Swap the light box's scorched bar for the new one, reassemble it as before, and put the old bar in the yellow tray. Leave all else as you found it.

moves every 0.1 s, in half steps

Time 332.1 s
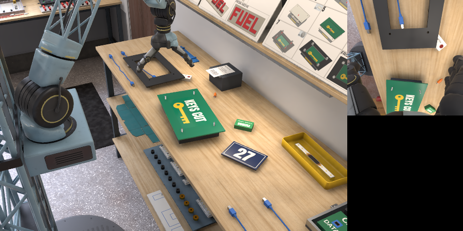C535 R482692618500600499594501534152t500381656i530619660m500618660r470619660e442547537

R454502620503494499500
R454502620502494501500
R455502618500494500500
R457502619501494498500
R456502616503496499500
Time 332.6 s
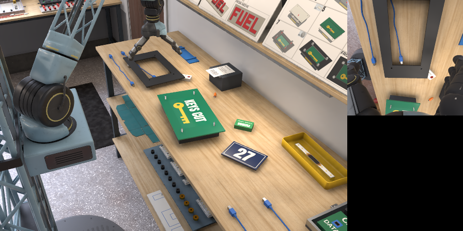C535 R469692651500600499592500539152t500381656i530619660m500618660r470619660e440559557

R458502611503496499500
R464506598503496499500
R475520568502496501500
R486530535
R497522512
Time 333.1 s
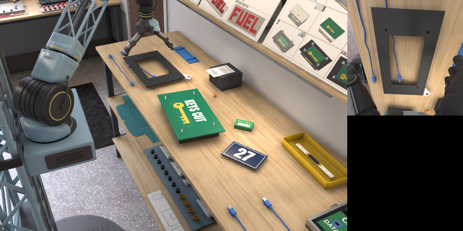C535 R461696670500600499591501542152t500381656i530619660m500618660r470619660e437571571

R499508502
hold
hold
R508518484501500498500
R514538467502500496500e512494488
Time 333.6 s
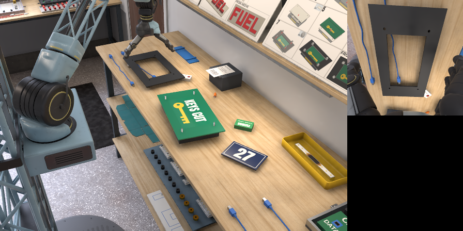C535 R462699669500600500591500542152t500381656i530619660m500618660r470619660e437572571

R518558458503500495500
R517568459503500495500
R508564473
R502548490
R501526498
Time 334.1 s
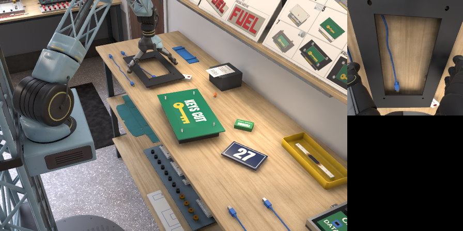C535 R465715661503600501591497542152t500381656i530619660m500618660r470619660e440574572

hold
hold
hold
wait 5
R498500499t500503503i500496502m500496502r500496502
Rt500507507i500492505m500492505r500492505
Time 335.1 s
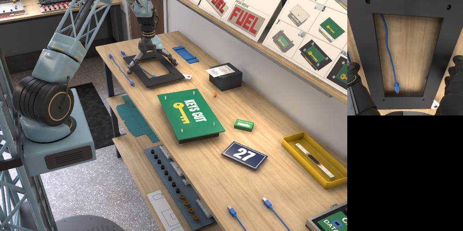C535 R465716661503600501591496542152t500381656i530618660m500618661r470618660e440574572

Rt500510509i500489507m500489507r500489507
Rt500511510i500489508m500489508r500488508
Rt500501500i500501499m500501499r500501499
Rt500504501i500500499m500500499r500501499
Rt500510505i500497501m500497501r500498501
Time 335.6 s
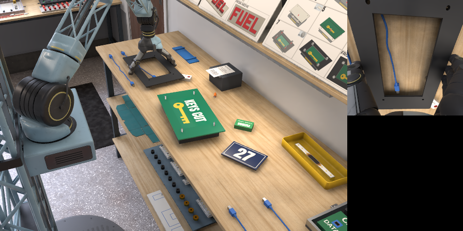C535 R465716661503600501591496542152t500388662i530612664m500612664r470612664e440574572

R500500500t500512507i500494504m500493504r500494504
Rt500511507i500492505m500492505r500491505
Rt500511507i500491505m500491505
Rt500513508i500490505m500490506r500490505
hold
Ri500492504m500491505r500492504
hold
R500500500
R500498500
R500496500
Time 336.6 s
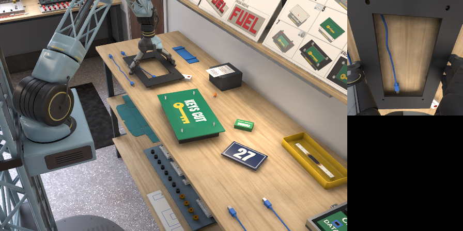C535 R465715661504600501591496542152t500389663i530609665m500609666r470609665e440574572

R498492499
R500490500
R501488498
R501488498
R500490500
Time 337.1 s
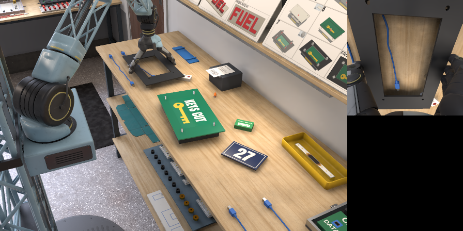C535 R465713661503600501591496542152t500389663i530609665m500609666r470609665e440573571

R500492500
hold
hold
hold
R500494500
R500490500
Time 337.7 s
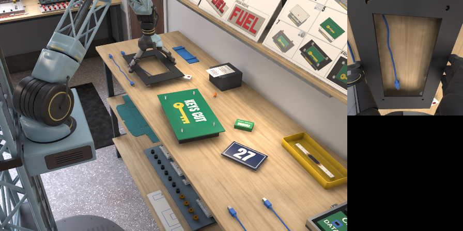C535 R465712661503600501591496542152t500389663i530609665m500609666r470609665e440572571

R498484499
R499478497
R501468498
R501460498
R502452496500502500500
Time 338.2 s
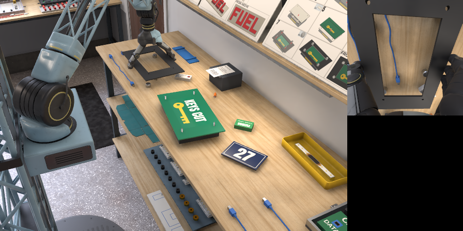C535 R465707661504600501591496542152t500389663i530609665m500609666r470609665e439569569

R502448492
R507456481500502500500
R510470469
R516482457500502500500
R519490447
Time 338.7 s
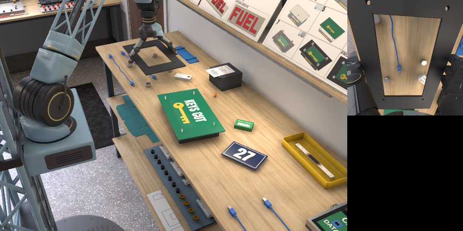C535 R467697656504600502591496540152t500389663i530609665m500609666r470609665e438562562

R522494440500502500500
R524498436499504502500
R524498436
R524498436
R524498436498502499500
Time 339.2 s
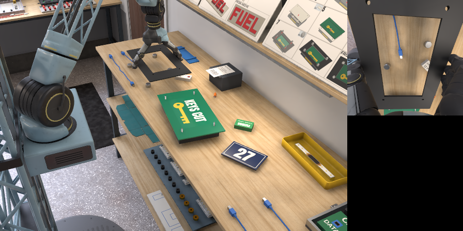C535 R474696638503600502592496538152t500389663i530609665m500609666r470609665e440555551

R524498436
R524498436500502500500
R523498433500504500500t500513507i500492504m500492504r500492504e511480459
R522498435e510482460
R524498436
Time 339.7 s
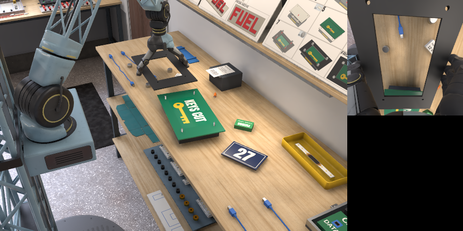C535 R480696620504600502593496536152t500389663i530609665m500609666r470609665e441549541

R523498438499502502500
R524498436
R524498436498504499500
R522498435
R522498435500502500500
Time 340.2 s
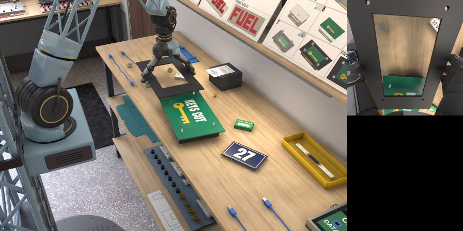C535 R487696603504600501594496534152t500388663i530609665m500609666r470609665e442545532

R525498434500502500500
R525498434
R523498438500504500500
R522498435
R522498435
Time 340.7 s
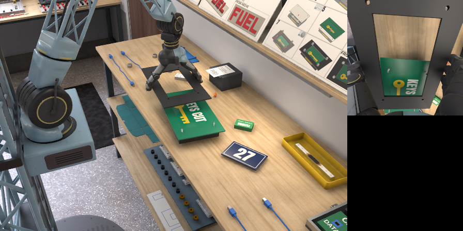C535 R493696586504600502595496532152t500388663i530609665m500609666r470609665e443541523

R524498436498502499500
R524498436
R524498436500504500500
R524498436
R522498435
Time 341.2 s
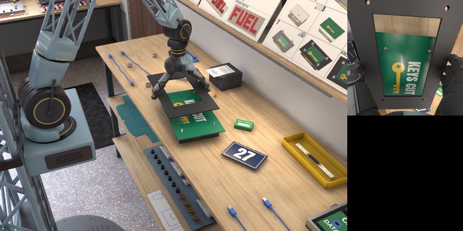C535 R500696568504600501595496530152t500388663i530609665m500609666r470609665e443539514

R523498438498502499500
R523498438
R521500441500504500500
R516506452
R512516466
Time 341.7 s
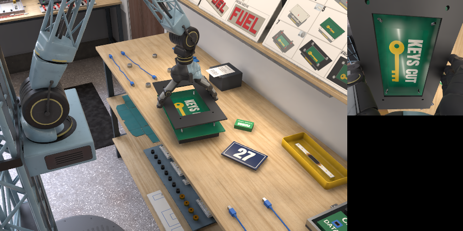C535 R506697553504600502596496528152t500388663i530609665m500609666r470609665e444538508

R507526481
R505530489498502499500
R503518495
R500504500
R498498499500500500500
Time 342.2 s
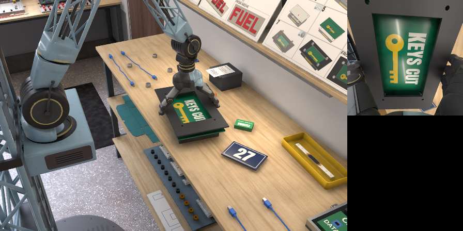C535 R507702550504600501596496527152t500388663i530609665m500609666r470609665e448540509

hold
hold
R499502502
R500506500
R500508500
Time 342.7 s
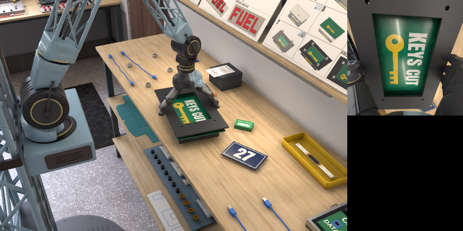C535 R507703550504600501596496527152t500388663i530609665m500609666r470609665e449540509

R500504500
R501502498
hold
hold
R501498503
R499498502
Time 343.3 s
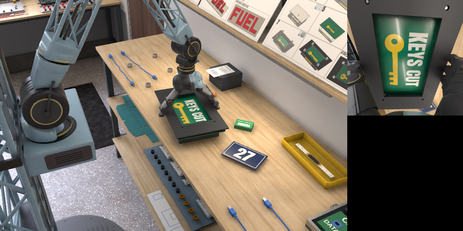C535 R507704550504600501596496527152t500388662i530609666m500609666r470609665e450541510

R497500501
hold
R499498497
R502498496
R503498499m500494503
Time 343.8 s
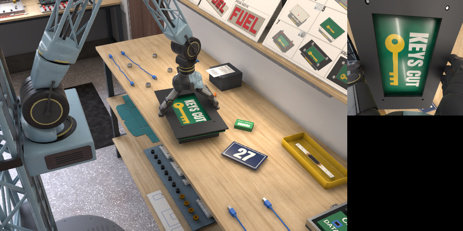C535 R507704549504600501596496527152t500388662i530609666m500609666r470609665e450541510

R502502501
hold
R498502499
hold
R499498502
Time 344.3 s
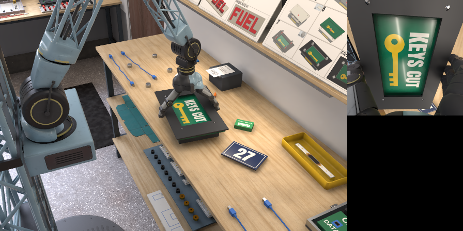C535 R507705550504600501596496527152t500388663i530609665m500609665r470609665e450541510

hold
hold
hold
R501504498
R500508500
R500510500
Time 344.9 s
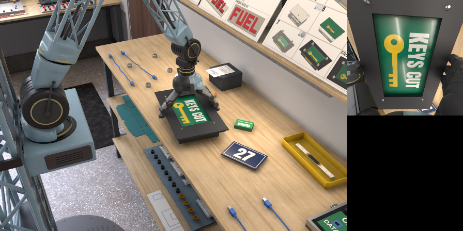C535 R507706550504600501596496527152t500388663i530609665m500609665r470609665e451542511

R498508499
R498506499
hold
R500500500
hold
Rt500510506i500494504m500495503r500494504
Rt500503502i500498501m500498501r500498501
Rt500499500i500500499m500501500r500500499
Rt500499499i500501499m500501499r500501499
R500500500i500501499m500501499r500501499
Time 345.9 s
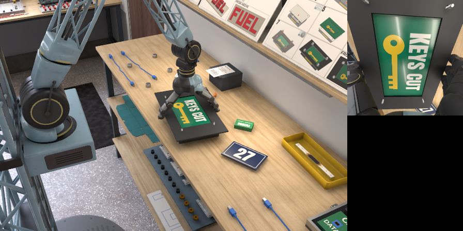C535 R507708550504600501596496527152t500386661i530610664m500610664r470610664e452542511

Rt500500499i500502499m500501499r500502499
Rt500497497i500504498m500504498r500504498
Rt500496497i500505498m500505498r500505498
Rt500497497
Rt500497498i500504498m500504498r500504498
Rt500498498
Rt500498498
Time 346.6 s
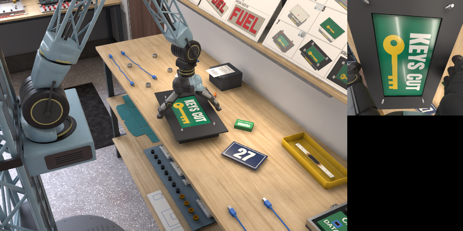C535 R507708550504600501596496527152t500382657i530617661m500617661r470617661e452542511

R500496500i500502499m500501499r500502499
R500478500m500501499
R500456500t500499499
R498434499
R498424499502500501500t500499500
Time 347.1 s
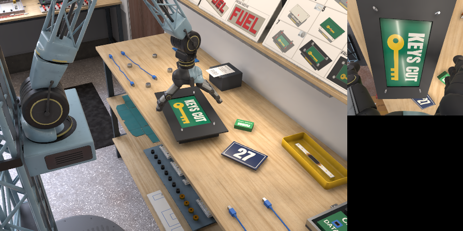C535 R507697550504600501596495527152t500381656i530619660m500618660r470619660e446538508

R500436500
R501458498
R502482501
hold
R500500500
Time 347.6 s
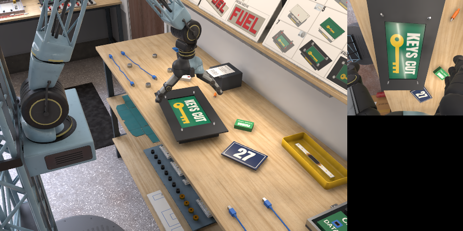C535 R507689550504600502596496527152t500380656i530619660m500618660r470619660e439535504

hold
hold
Rt500504503i500496503m500496503r500496503
Rt500512510i500487509m500488509r500487509
Rt500521517i500478515m500480514r500478515
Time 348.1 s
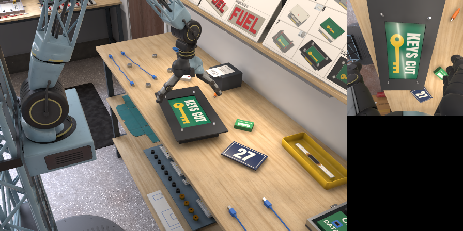C535 R507689550504600502596496527152t500385661i530612665m500612665r470612665e439535504

Rt500524517i500478514m500476515r500478514
Ri500482510r500482510
Rt500512507
hold
Rr500498501
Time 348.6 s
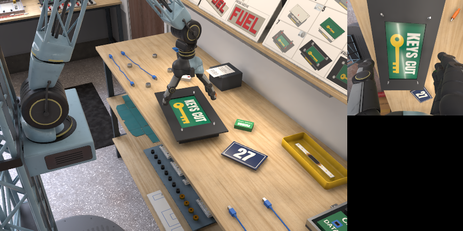C535 R507689550504600502596496527152t500406675i530591677m500591678r470591677e439535504

R500500504500498500500t500503501i500497501m500497501r500497501
R495500524500492500500t500506500i500493500m500494500r500493500
R492502549500484500500t500509500i500490500m500491500r500490500
R487502583500474500500t500510500i500489500m500490500r500489500
R483502607499466502500t500510500i500490500m500490500r500490500e524518534
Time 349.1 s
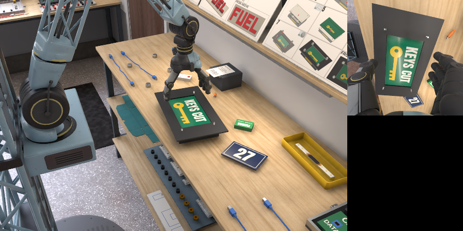C535 R505689560504600502592496538143t500416676i530580678m500582678r470580678e441536508

R479502619499462502500t500509499i500490500m500489500r500490500e529522541
R480502621500460500500t500507499i500489500m500489500r500490500e530524545
R479502623500460500500t500506499i500489500m500489500r500489500
R478502625500460500500t500506500i500489500m500489500r500489500
R479502623500460500500t500508500i500489500m500489500r500488500
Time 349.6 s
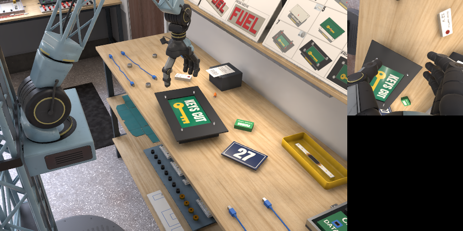C535 R499690597502600501569498572113t500427676i530563678m500564678r470563678e449544521

R480500621502460501500t500509500i500488500m500489500r500488500
R480500621502460501500t500509500i500488500m500488500r500488500
R480502621500460500500t500510500i500488500m500488500r500488500
R477502624500460500500t500510500i500488500m500488500r500488500
R479502623500460500500t500510500i500488500m500489500r500488500
